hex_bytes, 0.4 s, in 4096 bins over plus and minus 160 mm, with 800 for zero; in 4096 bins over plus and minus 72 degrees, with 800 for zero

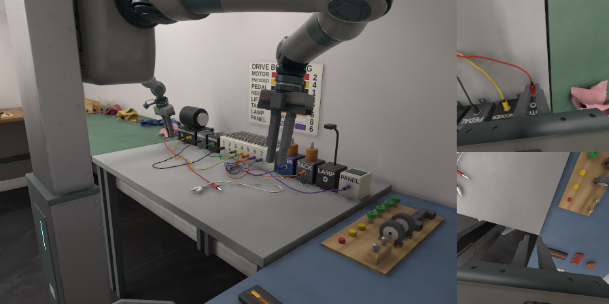R 119 249 788, -15 98 -16, 76 1 -65, 22. L -304 413 1732, 19 97 17, -66 0 75, 13. Base. Camera 460, 0 28 96, 100 0 0

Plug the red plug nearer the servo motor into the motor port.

800800800800800800D4D7CD7CC81E800800800FFF800800800
